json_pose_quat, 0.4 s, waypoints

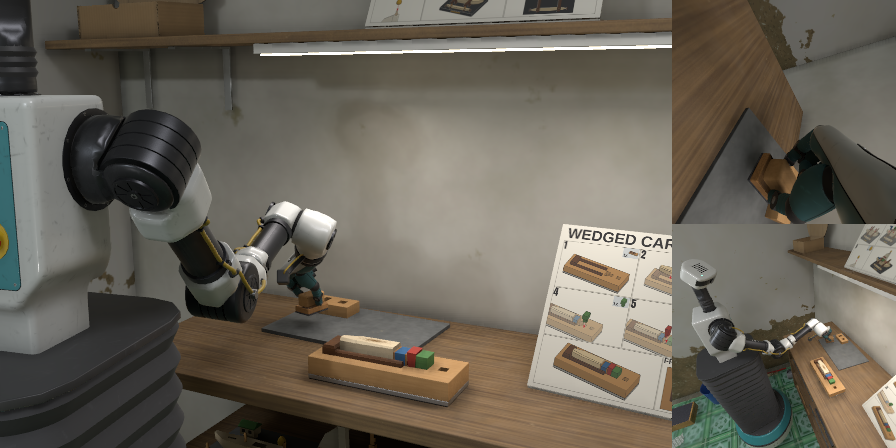R 688 -127 874, 49 -21 -85, 39 92 0, 13, tips 15 27 124, 15 66 125, 7 44 63, -10 41 57, -21 41 51. Base. Camera -807 -702 1374, 92 32 -21, 32 -95 -2
{"arm": {"position": [0.688, -0.127, 0.874], "rotation": [0.272, 0.189, 0.942, -0.055], "gripper": 0.013, "thumb": [0.015, 0.027, 0.124], "index": [0.015, 0.066, 0.125], "middle": [0.007, 0.044, 0.063], "ring": [-0.010, 0.041, 0.057], "little": [-0.021, 0.041, 0.051]}, "base": [0.000, 0.000, 0.000]}

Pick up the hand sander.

{"arm": {"position": [0.674, -0.142, 0.901], "rotation": [0.270, 0.190, 0.943, -0.054], "gripper": 0.000, "thumb": [0.017, 0.048, 0.117], "index": [0.018, 0.046, 0.118], "middle": [0.007, 0.045, 0.062], "ring": [-0.010, 0.043, 0.056], "little": [-0.022, 0.042, 0.051]}, "base": [0.000, 0.000, -0.001]}
